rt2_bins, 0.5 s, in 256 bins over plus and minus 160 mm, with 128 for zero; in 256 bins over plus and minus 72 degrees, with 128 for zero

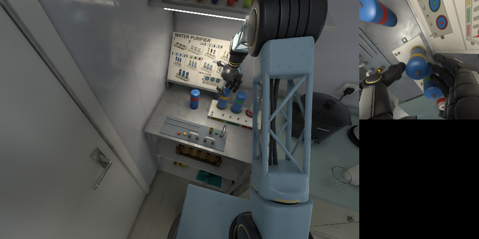R 787 135 977, -1 0 -100, 80 -60 -1, 65, tips 0 -45 176, 30 43 178, 0 43 178, -30 42 178. Base. Camera 11 222 1673, 57 15 -81, 25 -97 0

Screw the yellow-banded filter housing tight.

0 129 129 128 128 127 221 148 128 130 128 128 128 128 128 128 128 128 128 128 128 128 128
